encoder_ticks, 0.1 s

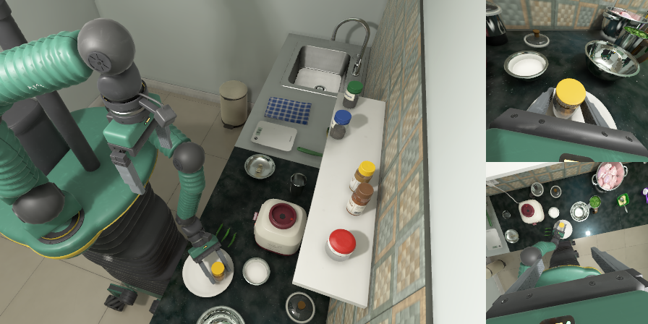R joints 26 2 43 71 -1 107 16, 380 -113 728, 0 0 -100, 0 -100 0, 110. L joints -23 90 10 101 -2 -59 -15, 471 -85 47, 63 -43 -64, -56 -83 0, 61. Torso joints 915. Camera 671 -418 1221, -19 59 -79, 95 30 0
2340,2069,2532,2858,2033,3270,2235,110,1791,3068,2167,3194,2023,1376,1883,61,915

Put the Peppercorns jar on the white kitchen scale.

2341,2068,2531,2859,2034,3270,2235,110,1796,3003,2173,3268,2034,1367,1879,61,915
